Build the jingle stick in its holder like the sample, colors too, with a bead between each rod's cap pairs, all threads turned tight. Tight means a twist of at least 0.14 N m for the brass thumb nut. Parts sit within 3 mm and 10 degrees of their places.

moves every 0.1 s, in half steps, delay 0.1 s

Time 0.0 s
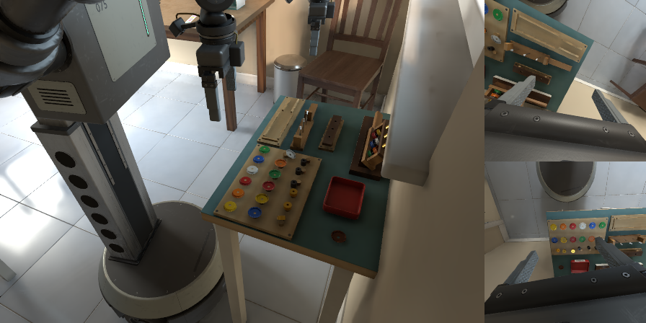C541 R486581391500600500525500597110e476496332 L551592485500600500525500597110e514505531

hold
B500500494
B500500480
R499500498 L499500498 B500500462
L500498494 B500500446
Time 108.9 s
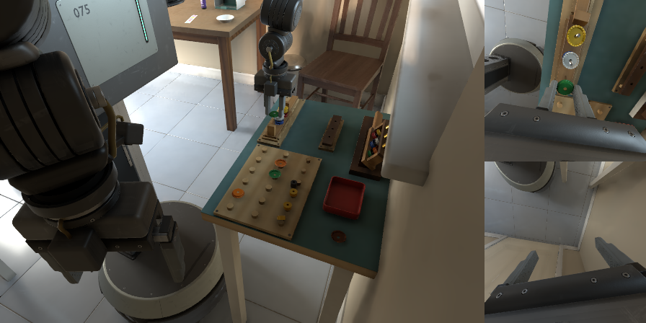C541 R461581298500600500600500497110e401499289 L519629451500600500590500457031e542531499

L500512500
L500512500
L500512500
L500512500
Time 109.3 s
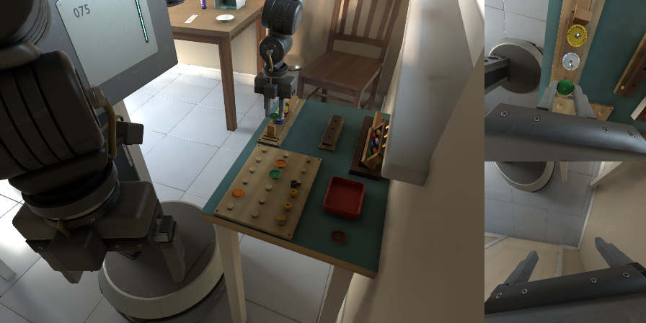C541 R461581298500600500600500497110e401499289 L519632451500600500590500457031e542533499

L500512500
L500512500
L500512500
L500512500
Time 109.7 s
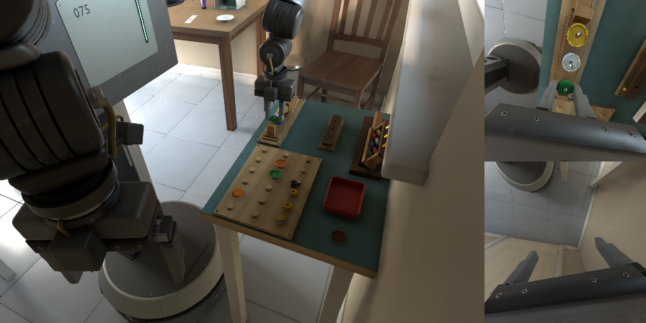C541 R461581298500600500600500497110e401499289 L519634451500600500590500457031e542535498

L500512500
L500512500
L500512500
L500512500
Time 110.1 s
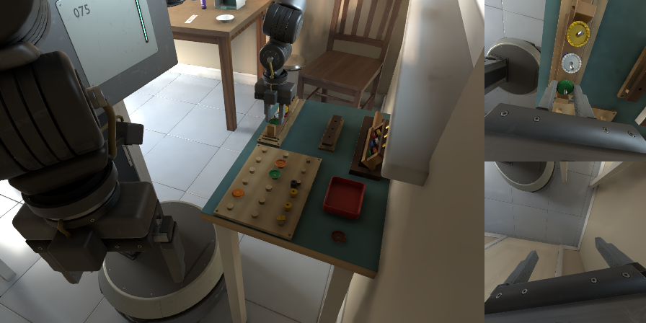C541 R461581298500600500600500497110e401499289 L519636451500600500590500457031e542537498

L500512500
L500512500
L498512501
L499512503
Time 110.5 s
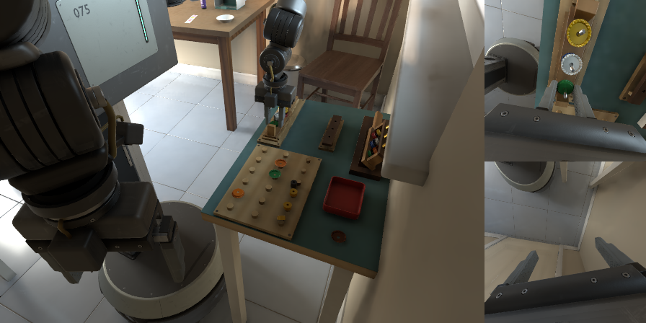C541 R461581298500600500600500497110e401499289 L519639451500600500590500457031e543539498

L501512502
L500512500
L500512500
L500512500498500501512
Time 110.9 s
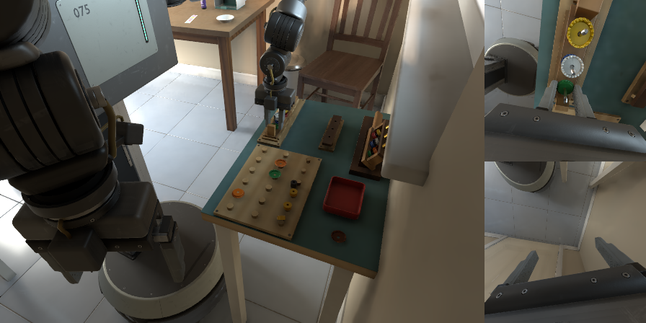C541 R461581298500600500600500497110e401499289 L519641451500600500590500457031e543541498

L500508500
hold
hold
hold
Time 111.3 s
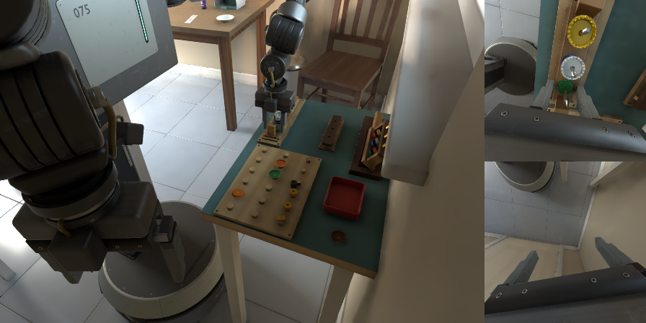C541 R461581298500600500600500497110e401499289 L519642451500600500590500457043e542542498

hold
L500486500
L500468500
L499442496e498450501
L498428488
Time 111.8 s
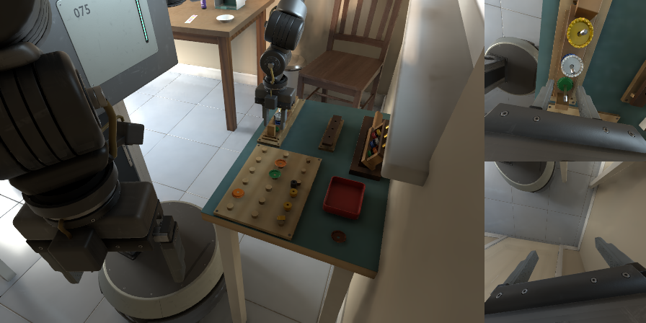C541 R461581298500600500600500497110e401499289 L519637451500600499590500457043e542538499

L496434456
L495454423
L492482400
L491500392
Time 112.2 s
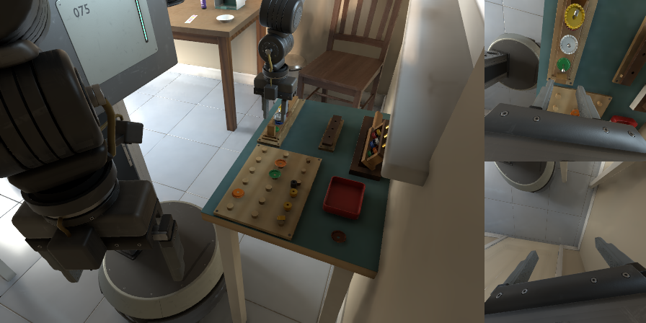C541 R461581298500600500600500497110e401499289 L518627439500600500590500457043e543530487

L491512390e496504386
L491514390500498500500
L491516392
L490522395
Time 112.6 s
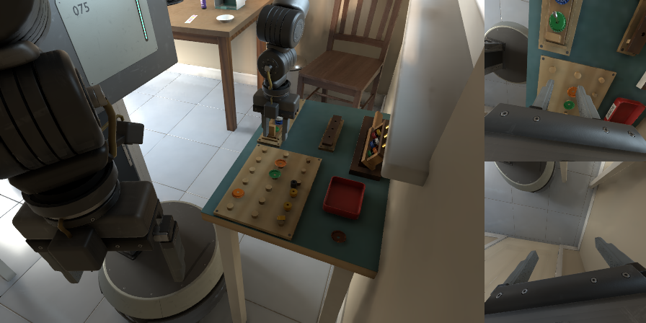C541 R461581298500600500600500497110e402499289 L516630418500600500591500458043e541532465

L493526402
L494532417
L496532444
L497530469
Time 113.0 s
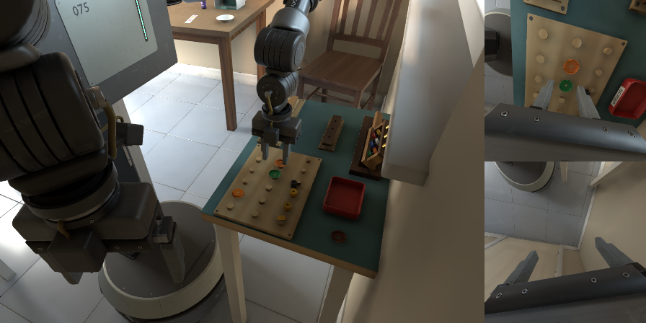C541 R461581297500600500600500497110e402499289 L515635403500600500591501458043e537536453

L500520489
hold
L500500500
hold
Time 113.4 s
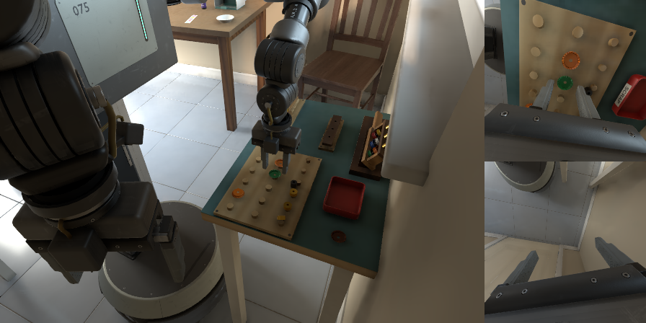C541 R461581298500600500600500497110e402499289 L514638400500600500591500458043e536539449

hold
hold
L501510502
L501520502e499508496
L501528502
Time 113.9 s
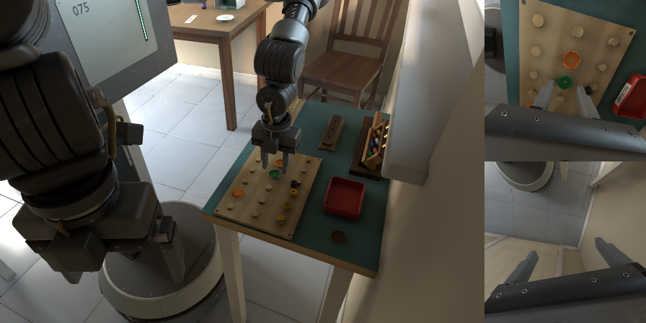C541 R461581298500600500600500497110e401499289 L514639400500600500591500458043e536540449

L499524498
L500516500
hold
hold
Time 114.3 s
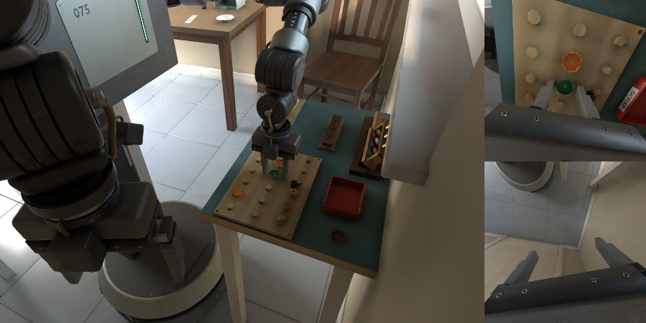C541 R461581298500600500600500497110e401499289 L514643400500600500591500458043e536542448

L500500500500500500460
L498500501500500500460
L498500501500500500460
L500500500500500500490
